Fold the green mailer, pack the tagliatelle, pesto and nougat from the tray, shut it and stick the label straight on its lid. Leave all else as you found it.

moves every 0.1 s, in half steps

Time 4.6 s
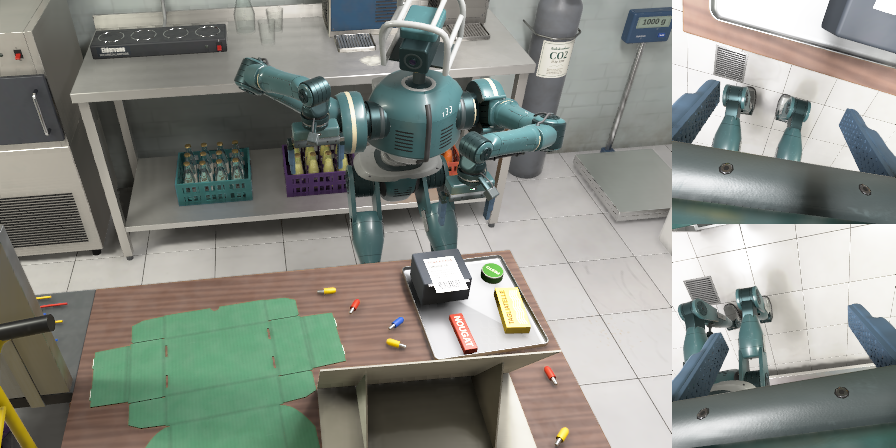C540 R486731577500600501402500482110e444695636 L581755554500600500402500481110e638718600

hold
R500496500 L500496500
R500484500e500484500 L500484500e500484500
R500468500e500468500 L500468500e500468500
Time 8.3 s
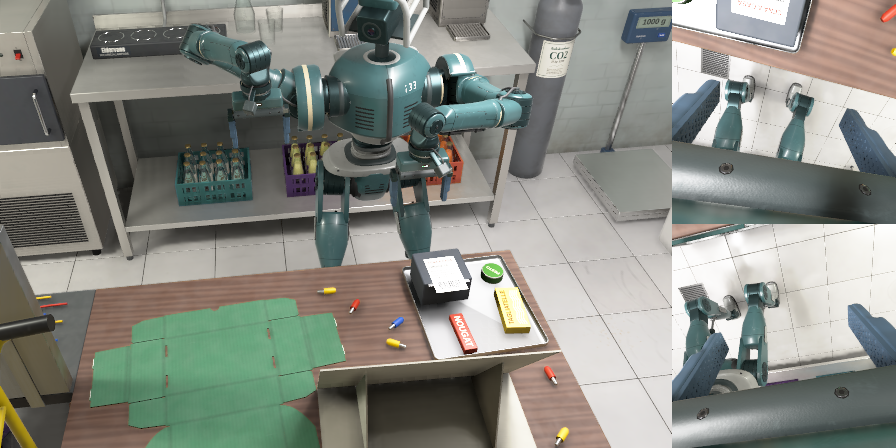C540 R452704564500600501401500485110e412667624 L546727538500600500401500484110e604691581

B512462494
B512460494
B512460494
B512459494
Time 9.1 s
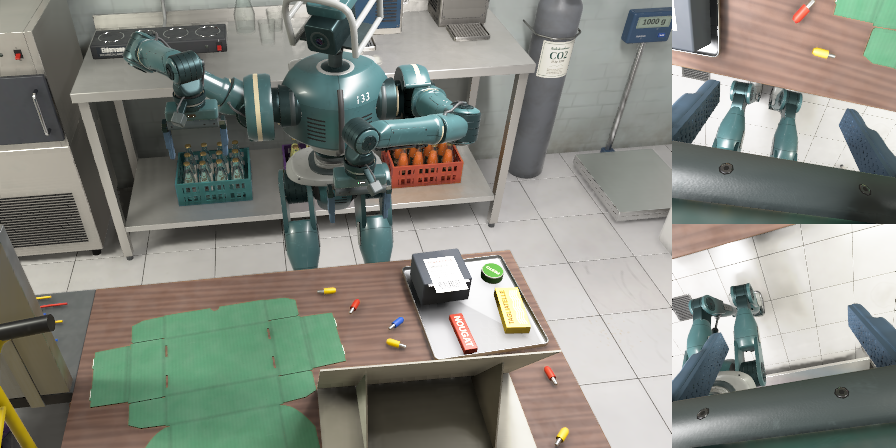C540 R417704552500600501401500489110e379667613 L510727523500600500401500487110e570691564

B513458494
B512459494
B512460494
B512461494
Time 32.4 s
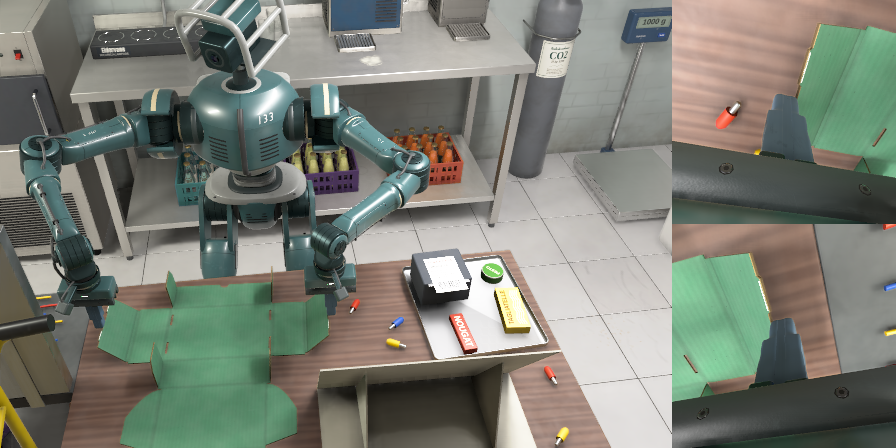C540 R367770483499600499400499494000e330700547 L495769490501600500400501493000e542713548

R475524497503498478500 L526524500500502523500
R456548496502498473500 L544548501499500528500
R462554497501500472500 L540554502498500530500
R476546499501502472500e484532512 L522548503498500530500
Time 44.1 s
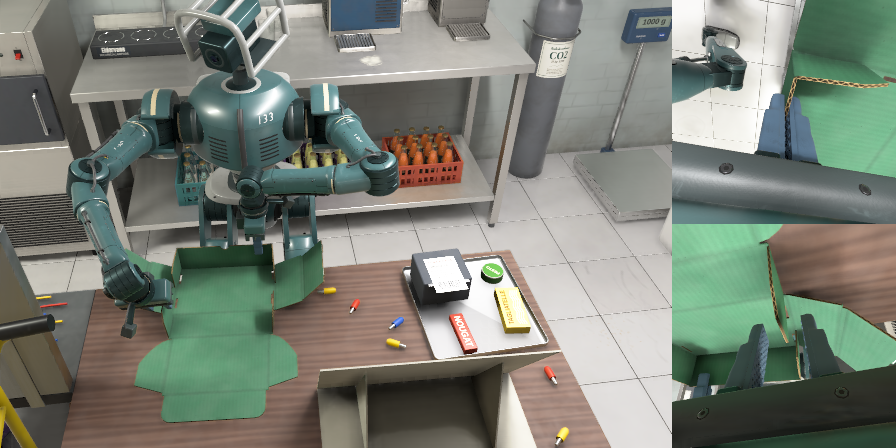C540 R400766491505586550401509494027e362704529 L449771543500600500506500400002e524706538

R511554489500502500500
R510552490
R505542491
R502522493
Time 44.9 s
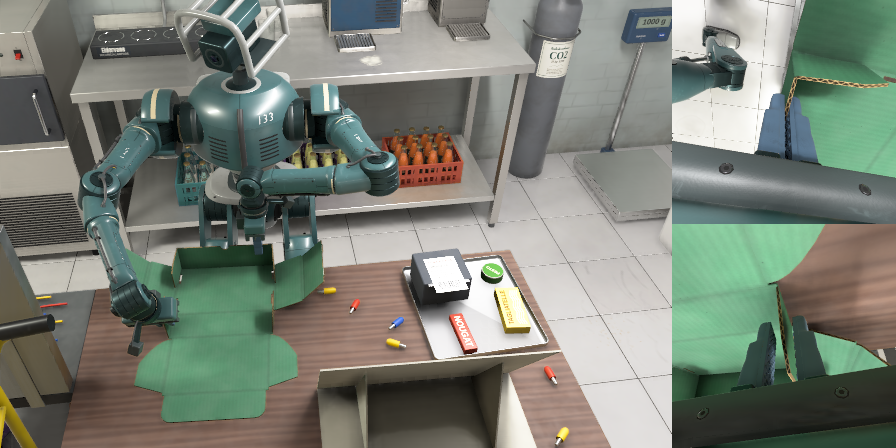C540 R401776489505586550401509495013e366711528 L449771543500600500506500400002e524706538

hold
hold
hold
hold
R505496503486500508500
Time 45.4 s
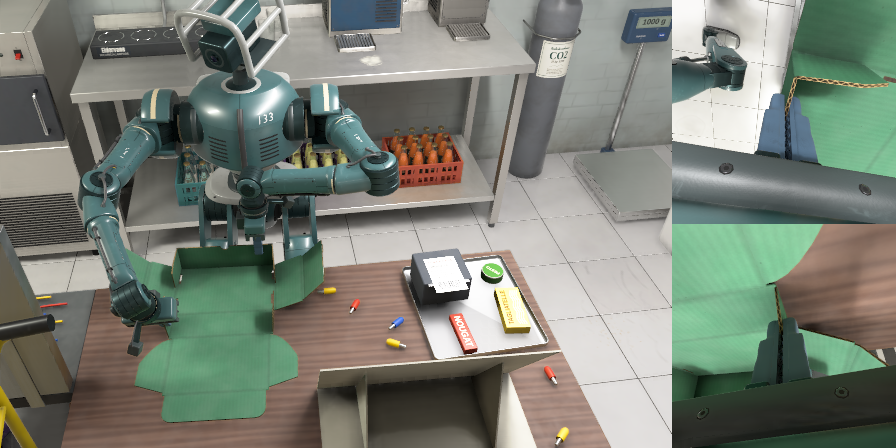C540 R401776489505586550401509494002e367711528 L449771543500600500506500400002e524706538

R507490509470502513500 L502500499500500500500
R504486515456504509500e427434527
R501486517451504503500
R500488513449502500500 L499500493
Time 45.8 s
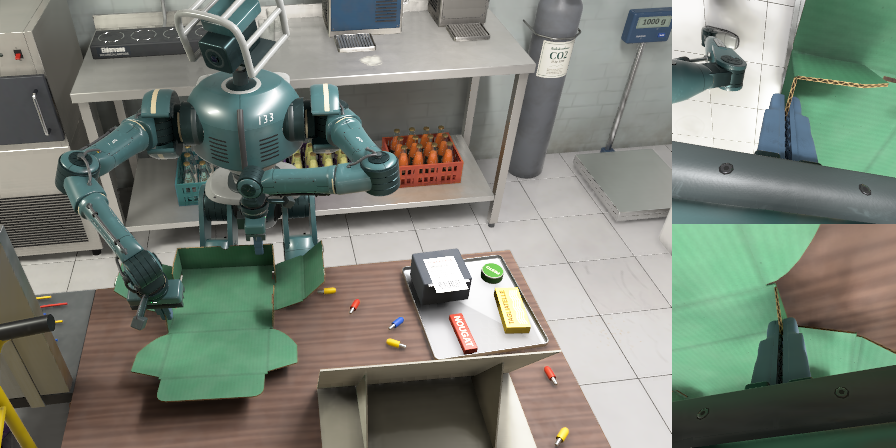C540 R402773491499596529400501494002e354699532 L450771543500600499506499400002e524706538

R499492506448502498500 L501500482
R500494497449500497500 L500502474
R501498494449500497500 L501502472
R499502493449500497500 L501500472
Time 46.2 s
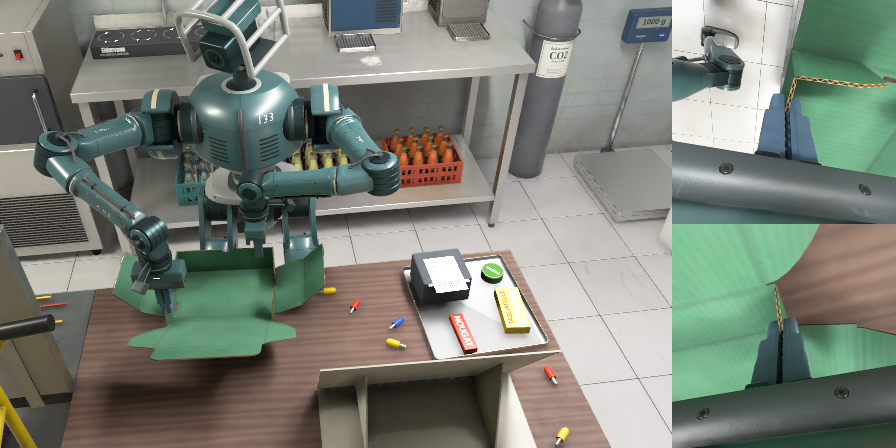C540 R402770493500600494400499494002e343692540 L450771540500600500506500400002e525707538

R498504494448500495500 L501500472
R498508494448500498500 L499502473
R498512494448500498500e478502514 L499502473
R497516492449500497500 L499502473
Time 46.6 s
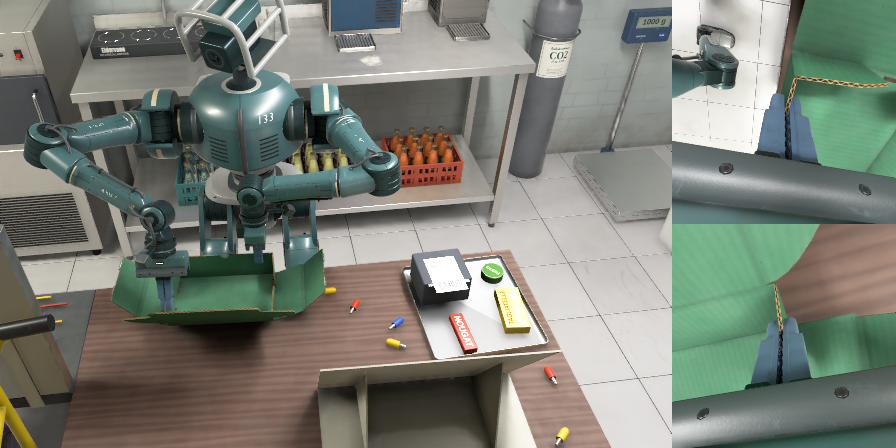C540 R402768493502589455400499495002e336691545 L450771534500600500506500400002e525707538

R495518491449500497500 L499502473
R495522491450500498500e486558495 L499502473
R497526490450500498500e488574491 L501502472
R495528491453500499500e489584493 L500502477
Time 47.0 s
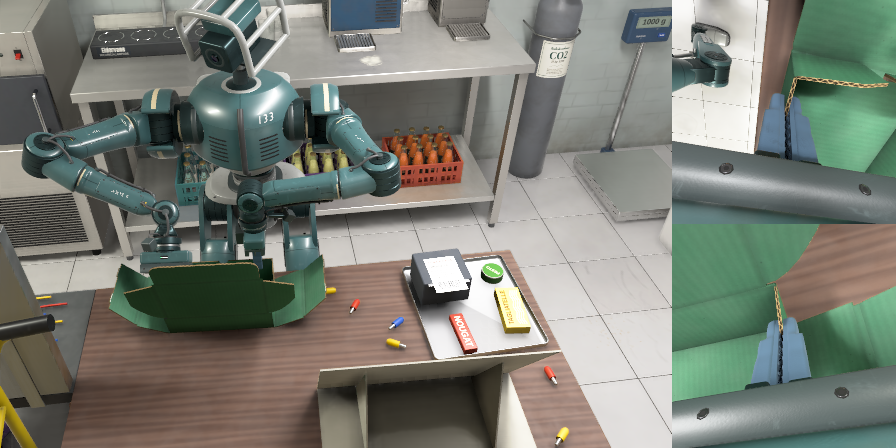C540 R402769493504570429400500494002e333700545 L451771530500600500507500400002e525707538

R495530497454500500500e495588494 L500502484
R494528499469502499500e498572497
hold
hold
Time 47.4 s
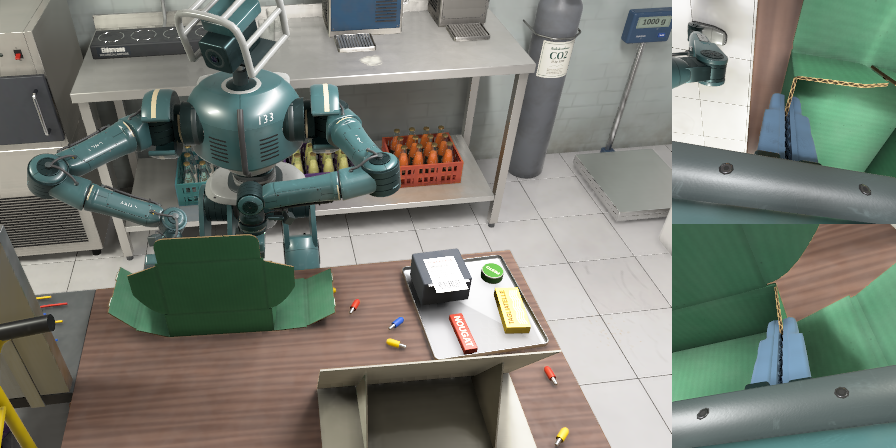C540 R403771494506547412400501494002e331712545 L451771527499600499507499400002e524707538

hold
hold
L500502497503502500522
hold
hold
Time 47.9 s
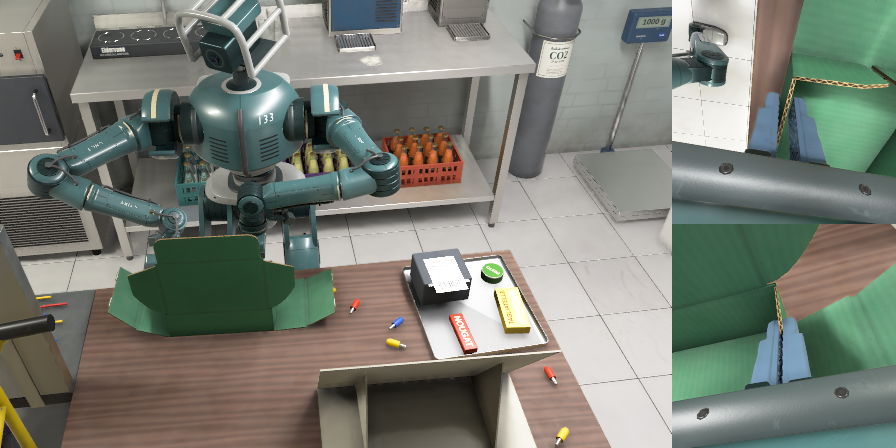C540 R403771494506547412400501494002e331712545 L451771527499600499507499400011e525707538

hold
L499500498
L499482498
L500456497500500500512
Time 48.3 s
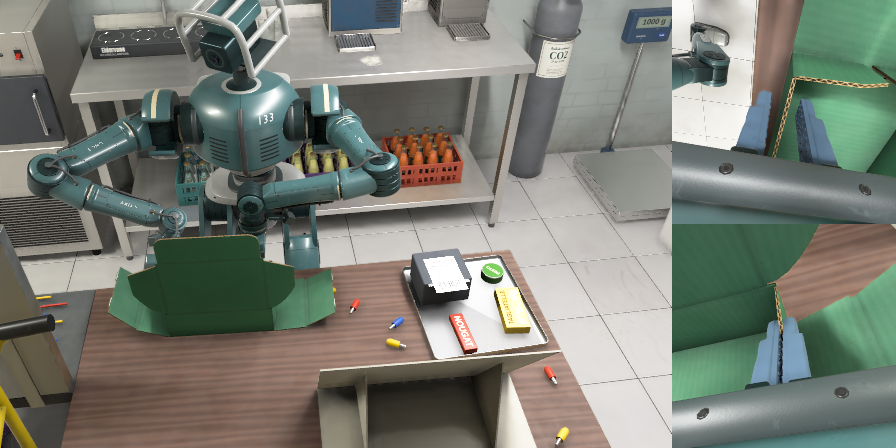C540 R403771494506547412400501494002e331712545 L451769527499600500506500400024e525707538

L515434496496510501500
L535426496490524503500e543454525
L553438496484536505500e565466538
L566462497479544506500e585486550
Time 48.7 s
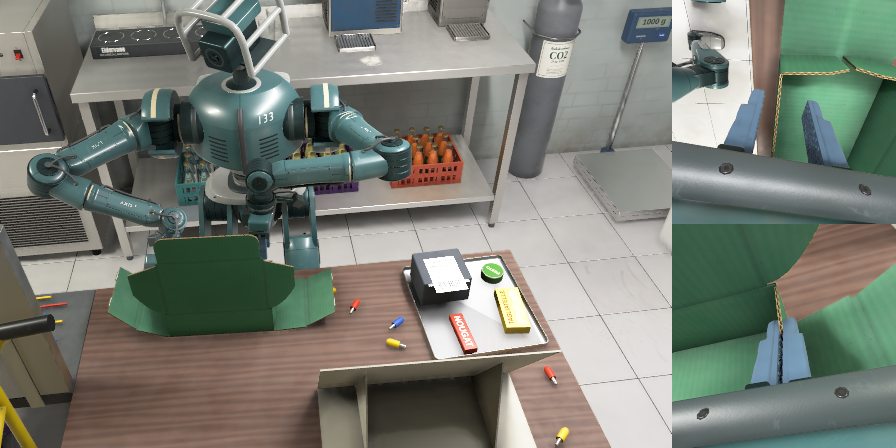C540 R403771494506547412400501494002e331712545 L457755527497600493491492401036e533699543

L573480496478550507500
L573482493478552507500
L571486490478552507500
L569492484478552507500
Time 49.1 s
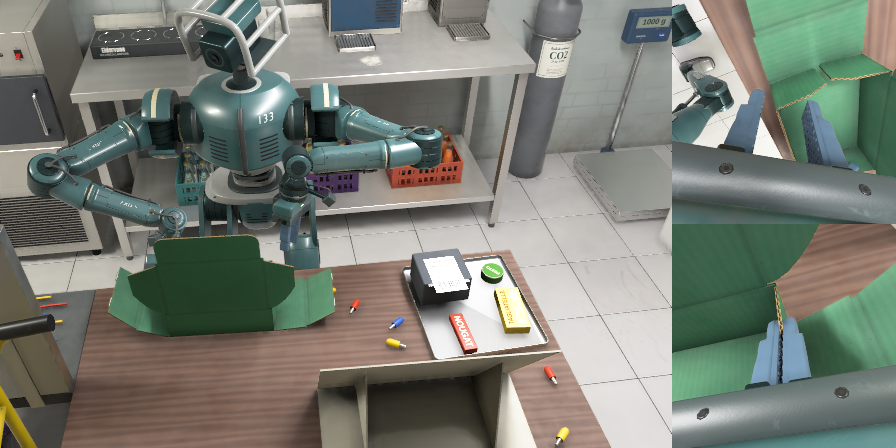C540 R403771494506547412400501494002e331712545 L470751527487597480462477411036e552701557

L568498477477550506500
L566502471475550507500
L563510463476552509500
L561516457478552507500
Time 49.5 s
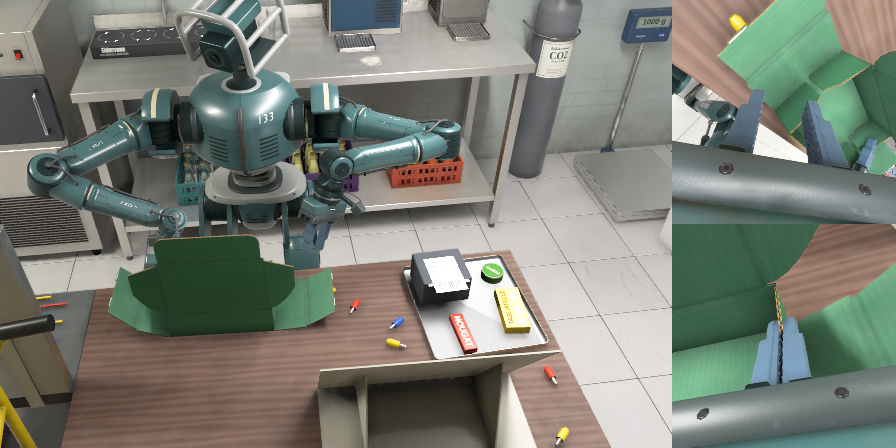C540 R403771494506547412400501494002e331712545 L486751521471591470432458439036e566708576

L557520453478554507500
L555522450477554506500
L556524448475552507500
L555526450476550509500
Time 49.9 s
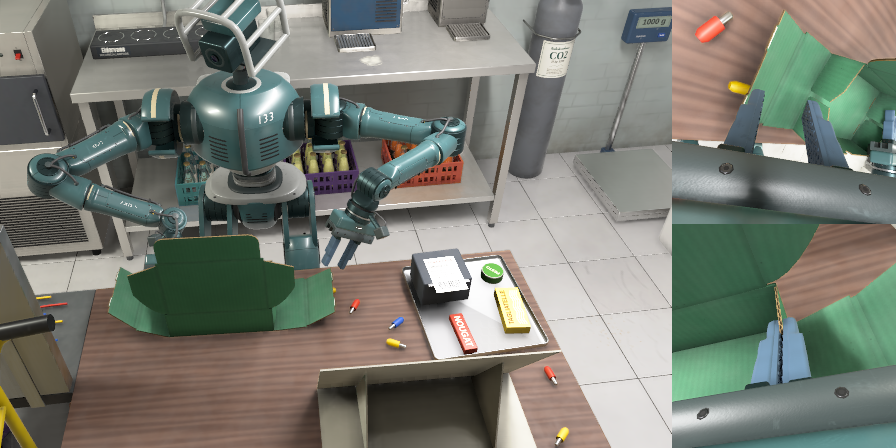C540 R403771494506547412400501494002e331712545 L497754513457585469419449471036e570713587

L539548462481536512500
L512578480488518514500e501516504
L469584493496504511500e495518487
L432564495e485520461
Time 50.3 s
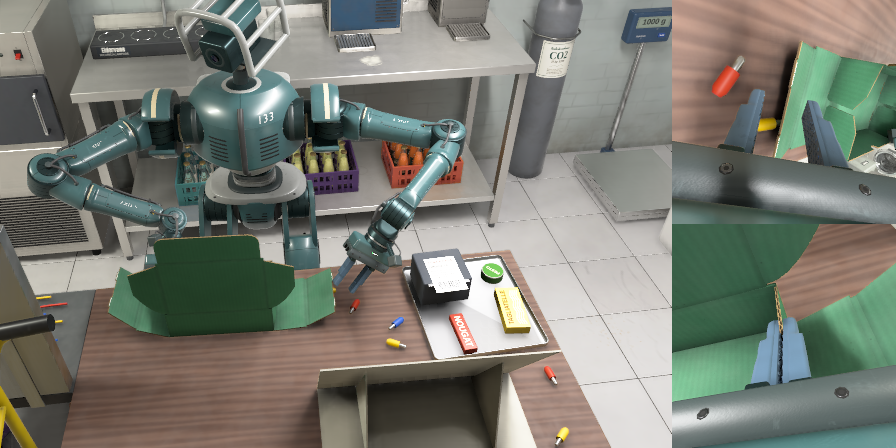C540 R403771494506547412400501494002e331712545 L502768507443576470421439494036e570716587

L434538496e486516463
L469516496e492506481
Le498498494
L500500497
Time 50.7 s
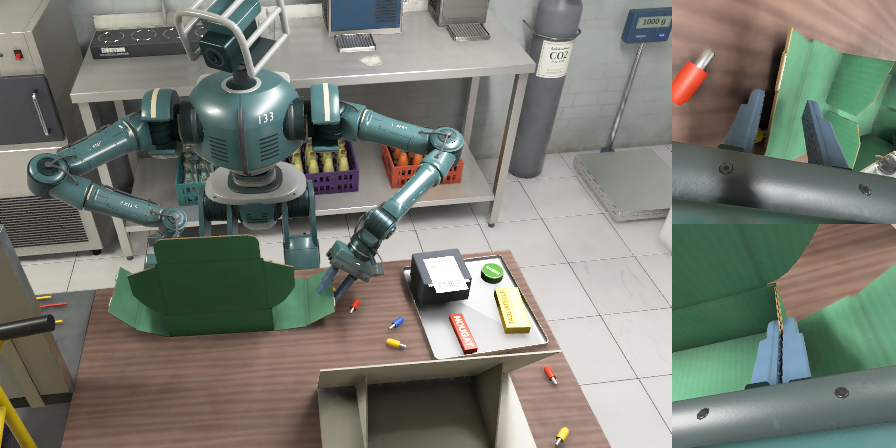C540 R403771494506547412400501494002e331712545 L493773507443576470421439494036e568718582

hold
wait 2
L499502496
L499504493
hold
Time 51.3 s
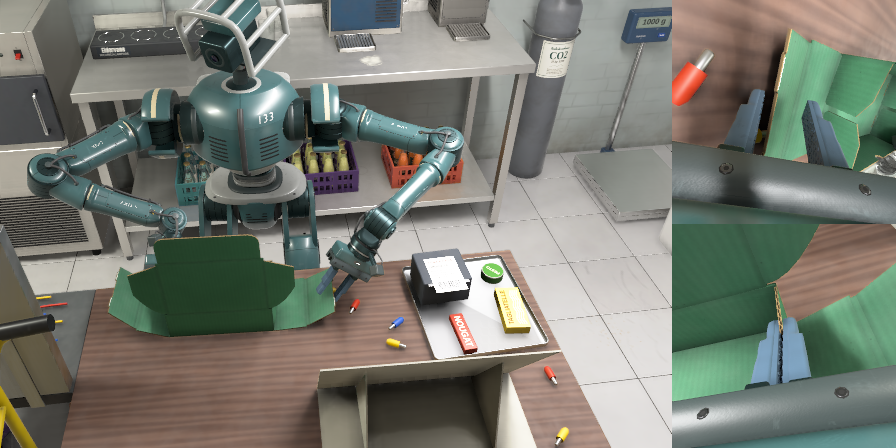C540 R403771494506547412400501494002e331712545 L493773506443576470421439494036e568718582

hold
hold
L512494499
L526486500
L541480501
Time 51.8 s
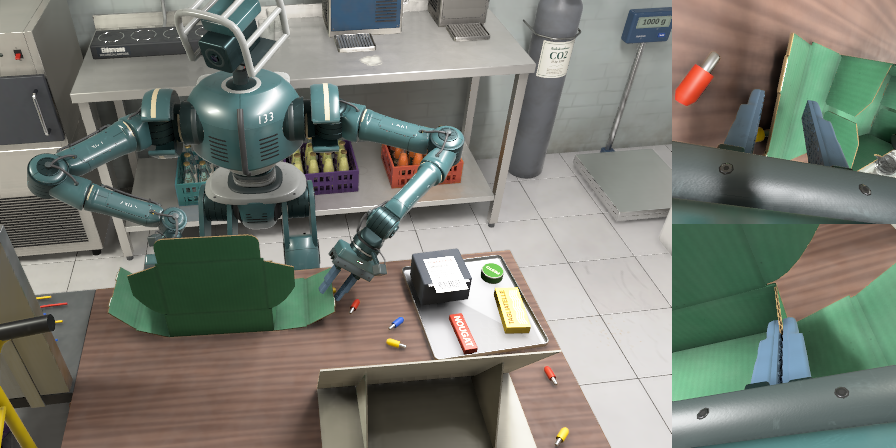C540 R403771494506547412400501494002e331712545 L495772506443576469421439494036e569718583

L548478500
L544478498
L534482498
L517492499
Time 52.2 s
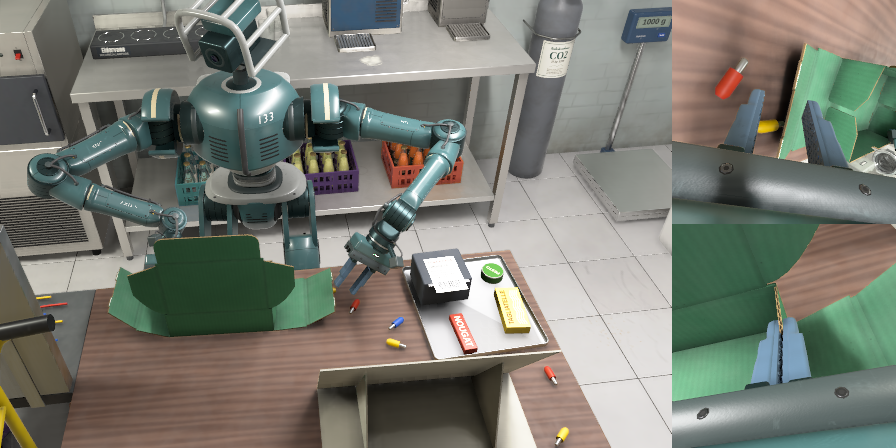C540 R403771494506547412400501494002e331712545 L504767507443576469421439494036e571716589

L506500498
hold
hold
L499510498501500507480
L499520498500500513471
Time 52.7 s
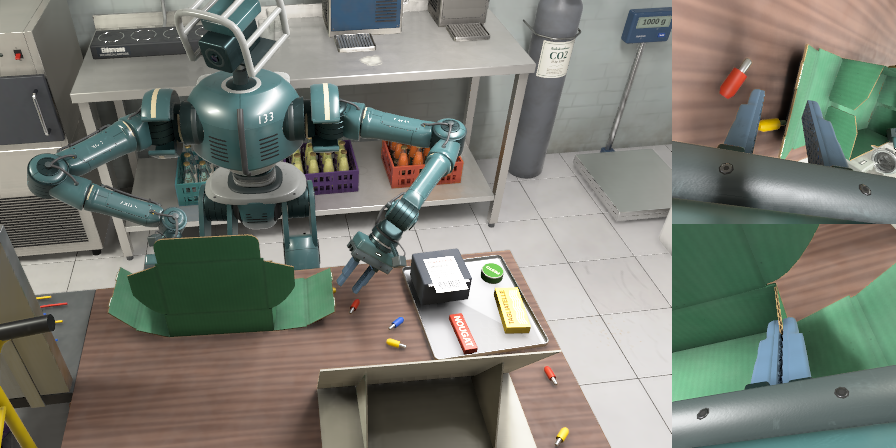C540 R403771494506547412400501494002e331712545 L505767507442576470421438494036e571716590

L498534497500500513500
L492540496500500513473
L485542497500500510500
L479536496501500507500
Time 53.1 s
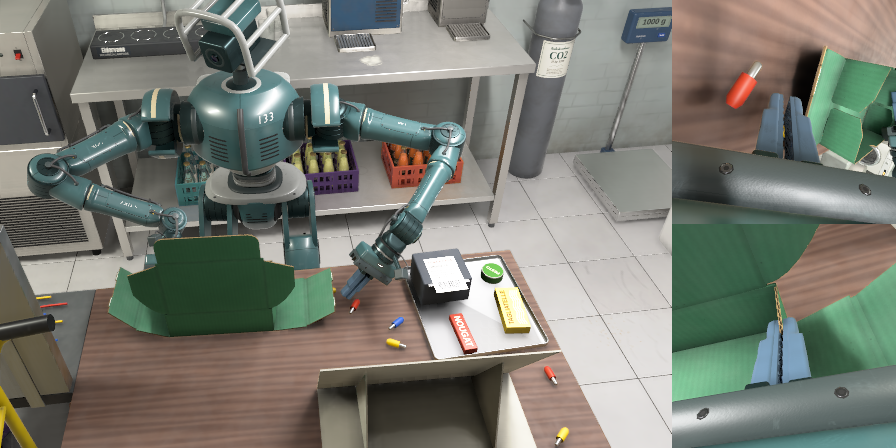C540 R403771494506547412400501494002e331712545 L504774507435570469428431495004e571719589

L463522496
L447506494500500500512
L445494495
L455486495500500497525
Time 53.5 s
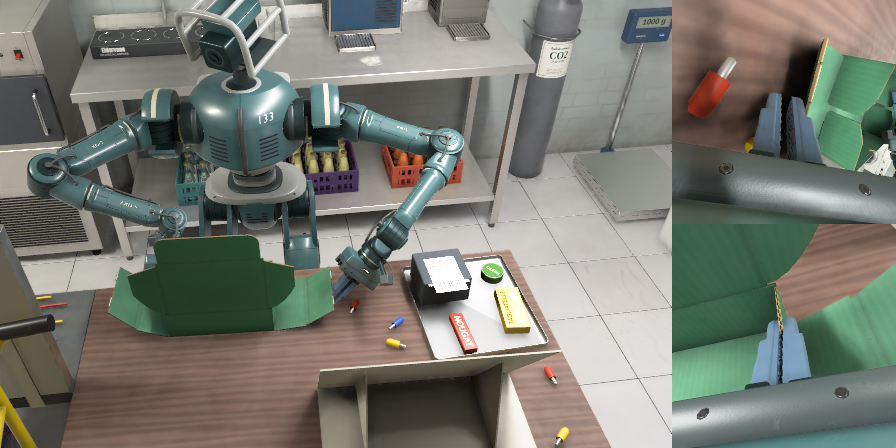C540 R403771494506547412400501494002e331712545 L495776506434569469429430495011e569721585

L471482495501500494500
L475482497501500494516
L479488496499500496500
L490494497500500497500
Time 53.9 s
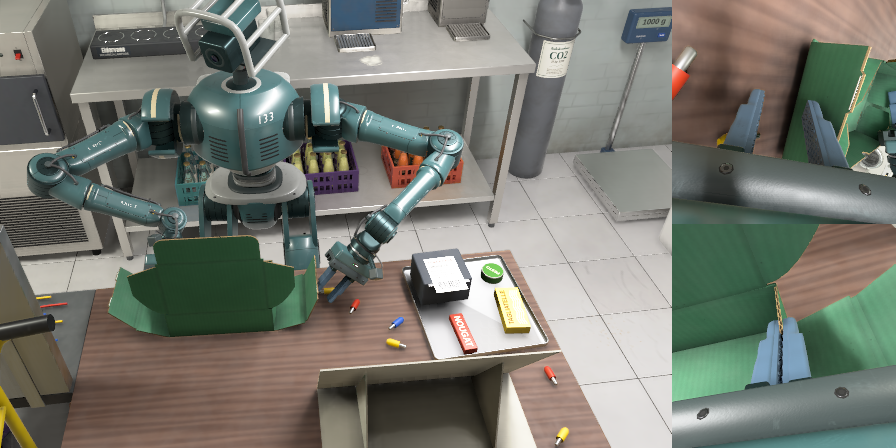C540 R403771494506547412400501494002e331711545 L490773506437571469427432494036e568720582

L495498497500502497500e498488491
Le499494496
hold
hold
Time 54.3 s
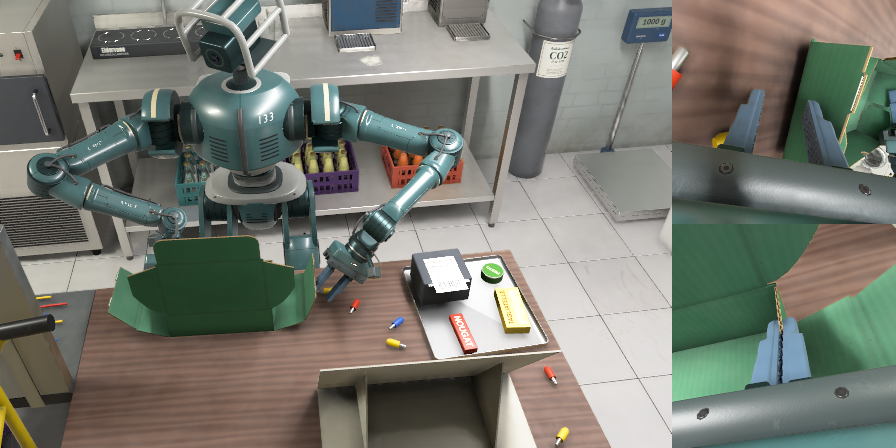C540 R403771494506548412400501494002e331711545 L489772506437572469426433495036e568719581

L493500498501500504519
L486496498501500507532
L473488498500500516500
L459478496499500518500
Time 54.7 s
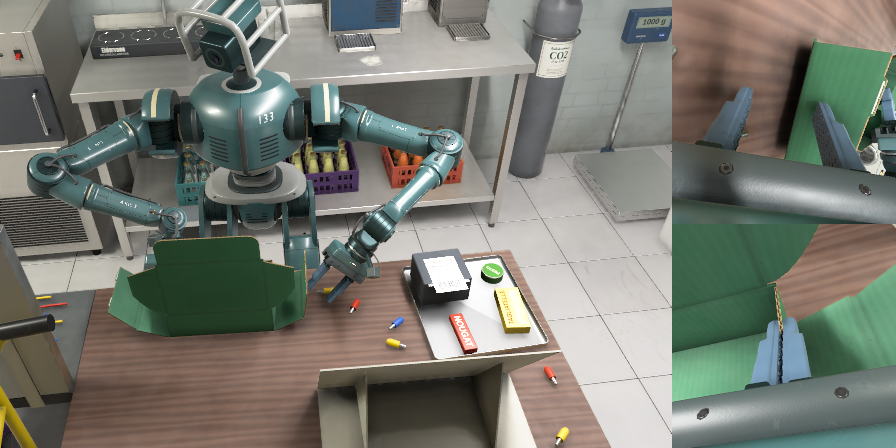C540 R403771494506548412400501494002e331711545 L487770506433568469430429495060e568719581

L448476492500498516500
L442478487497498510500
L440486486497496502500
L439494484497496500495e478492456
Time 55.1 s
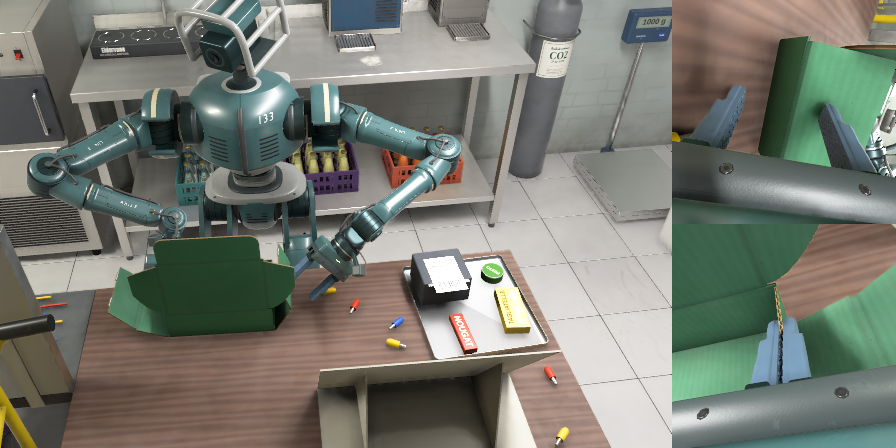C540 R403771494506547412400501494002e331711545 L476765504429562467436423496068e566720576

L440498486497496500500e478488456
L442502484497496500494
L448502485498494494500
L454504483496492485500
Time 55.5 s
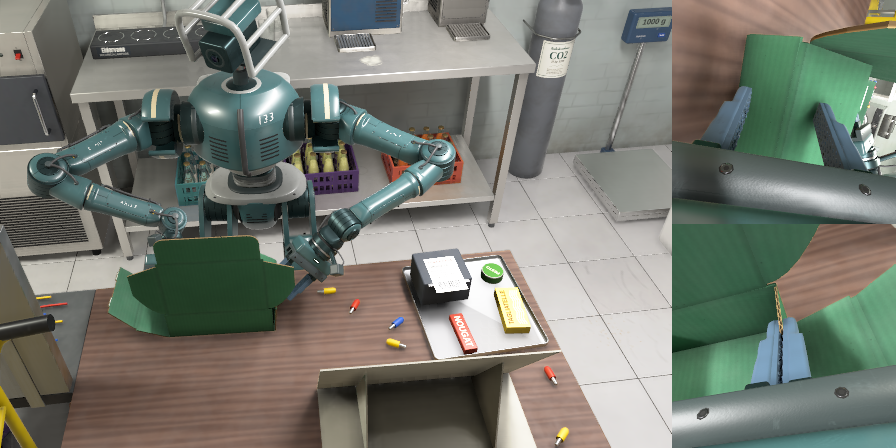C540 R403771494506547412400501494002e331711545 L464764502430561463436424496058e561718567

L468508485494492467500
L479512489493492449496
R494520492498500501500 L489518489493490437500
L496524488492490435495
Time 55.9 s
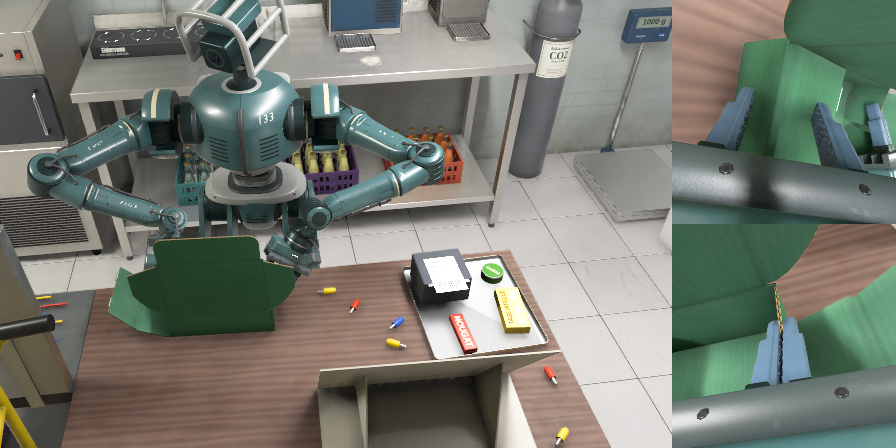C540 R403771494506547412400501494002e331711545 L459766500454578457415447495053e551712555

L500526490492494435500
L505528493495496435496
L508532497495496438500
L510534497496498442495
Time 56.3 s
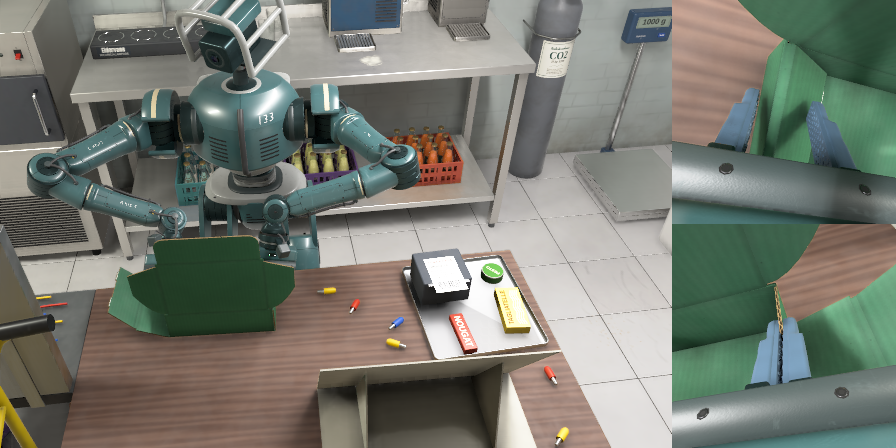C540 R403771494506547412400501493002e331711545 L459771500493587451401489493044e533706542

L512536499499500457500
L512534499501500472490
L512528499502500486500
L510518497502500493469
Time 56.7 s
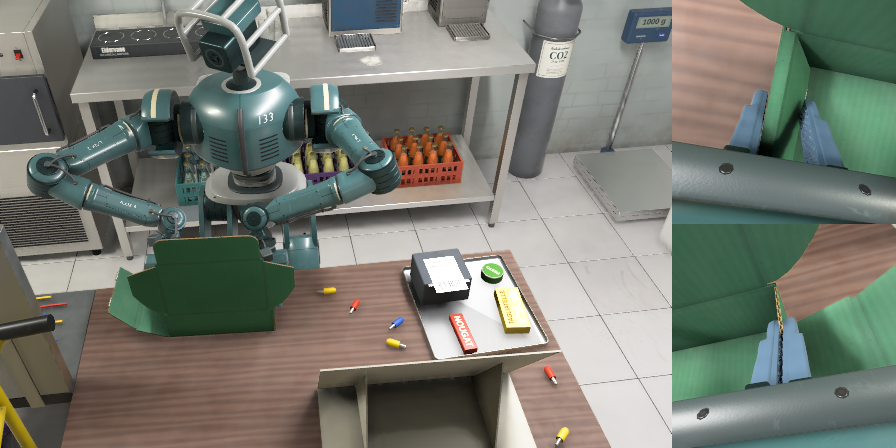C540 R402771494506547412400501493002e331711545 L460775500512586450401510493030e524705538

L512520499503498498500
L513522500503498498500
L510522500504498499500
R497520492 L507522499504498505500
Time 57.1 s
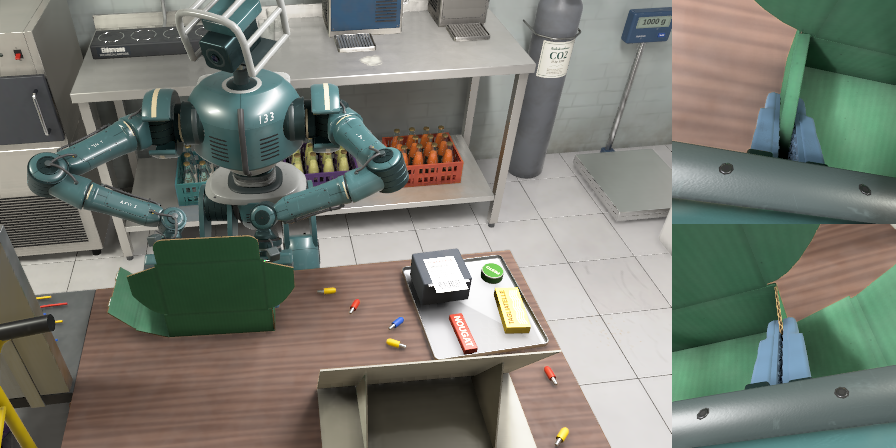C540 R402771494506547412400500494002e331711545 L461775500506586449400504494009e529706540

L507522499504496502500
L507522499504498502500
hold
hold
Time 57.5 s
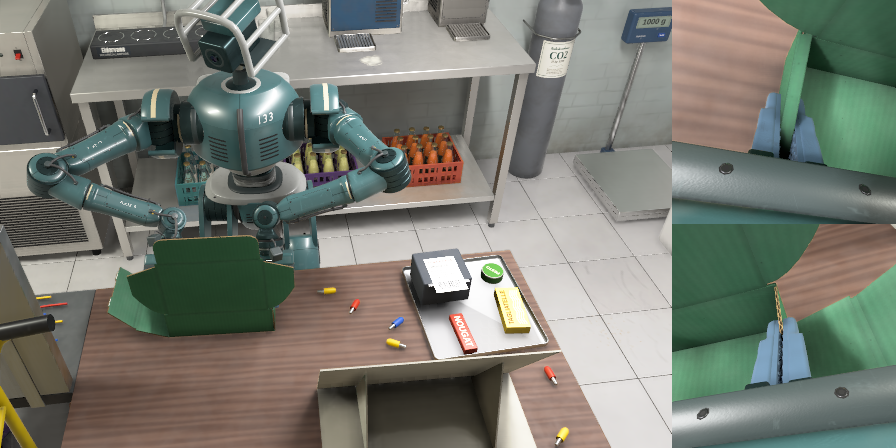C540 R402771494506547412400501493002e331711545 L461775500503586449400500493008e530706540

R497520492498502501522
hold
hold
hold
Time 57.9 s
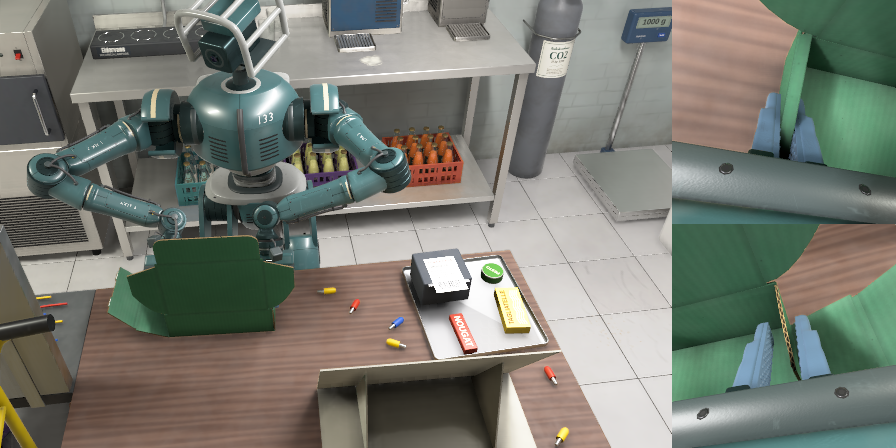C540 R403771494506548413400501493024e331711545 L461775500504586449400500493008e530706540

R495512497
R494502518
R493484536
R493446536497502500500
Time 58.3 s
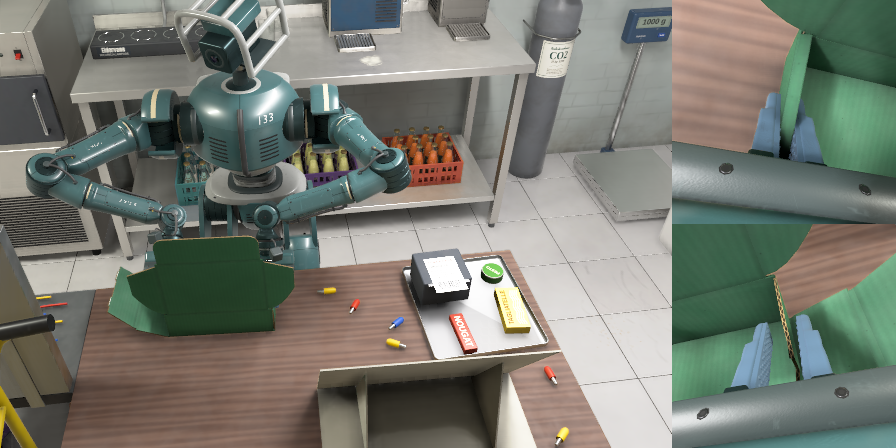C540 R402770498506549413400501493024e330712546 L461775500503586449400500494008e530706540

R490410516499500498509e469452532
R468408502514496492500e440440573
R445424498529492485500
R428450496538490478500
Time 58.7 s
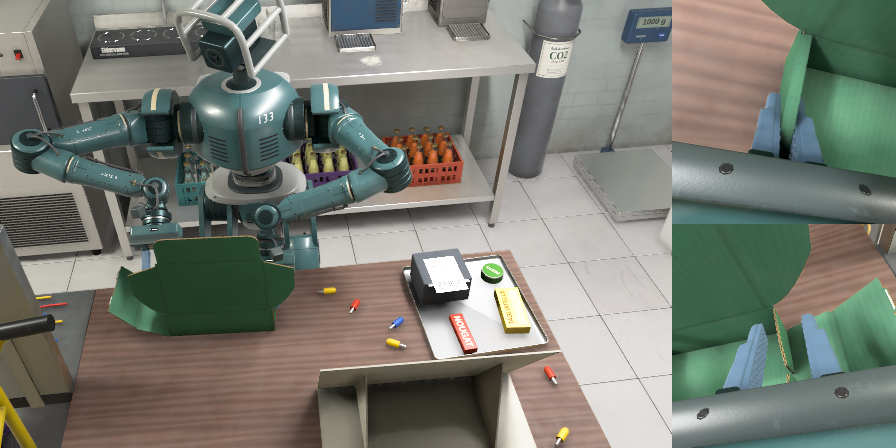C540 R395752500511556418401506491033e318702560 L462775500503586448400500494008e530706540

R425474492540488474500
R426494490541486471500
R426506490543486471500
R424518491546486471500
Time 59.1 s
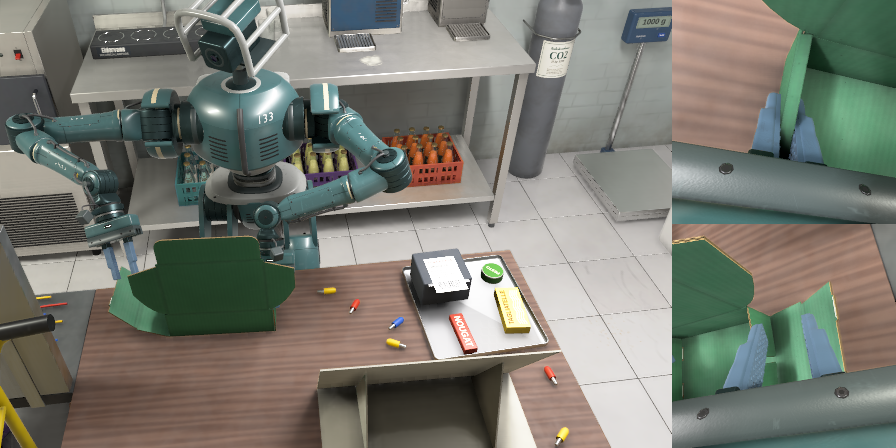C540 R379749499530574439405528488033e307706583 L462775500503585448400500493008e530706541

R423530489548484470500
R423542489548484470500
R425548488548484470500
R447562491535486473500
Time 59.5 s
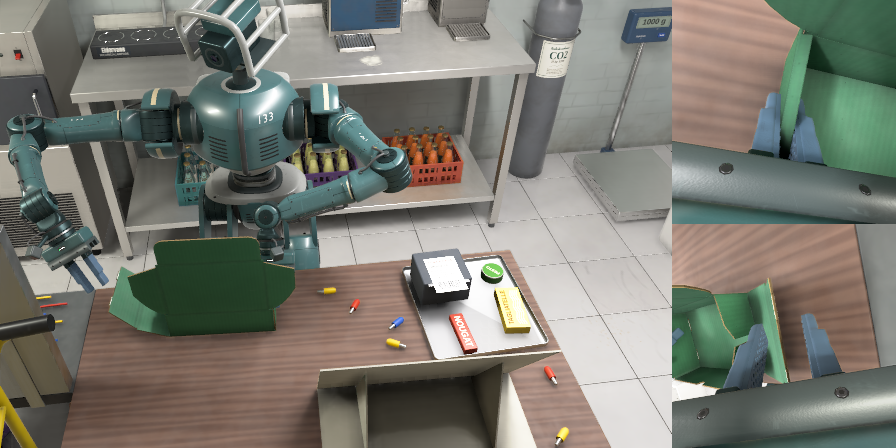C540 R363757497551581471414551493033e307707583 L462775500503585448400500493008e530706541

R479582493517492476500
R524586499503498485500e509508475
R567568501
R571538503500500500500
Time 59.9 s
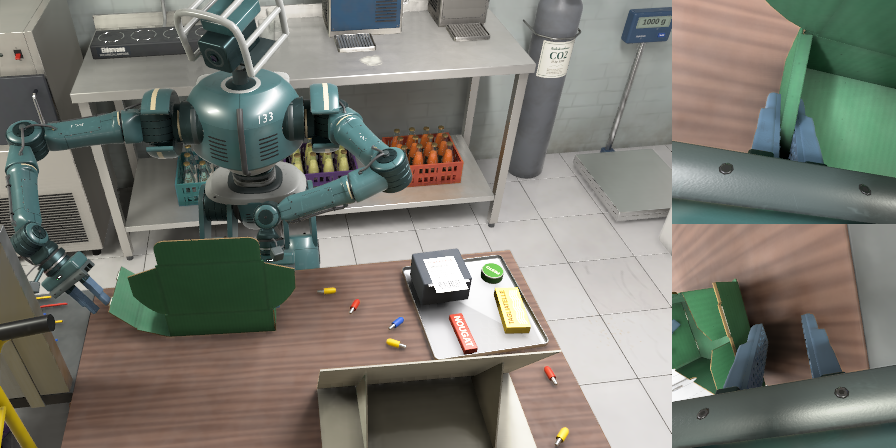C540 R366772497562576478422562494033e309709577 L462775500503585448400500493008e530706541

R537518502
R509506498
hold
hold
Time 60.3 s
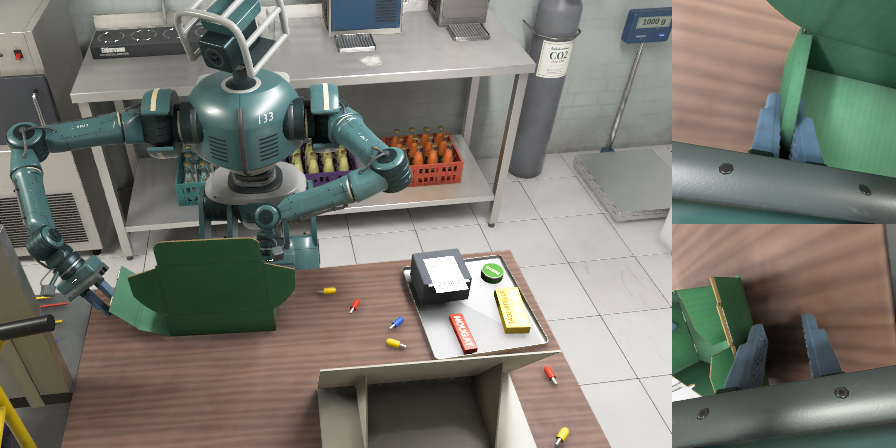C540 R371774497561576479422562494033e310709575 L462775500503585448400500493008e530706541

hold
hold
R499502496
hold
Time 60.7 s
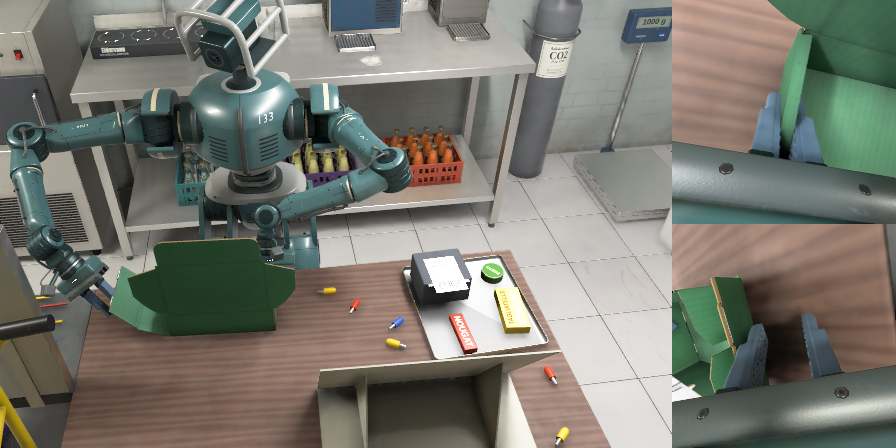C540 R371774497561576479422562494033e310709575 L462775500503585447400500493008e530706541

R501504494
hold
R500502497
R504500499500500497522
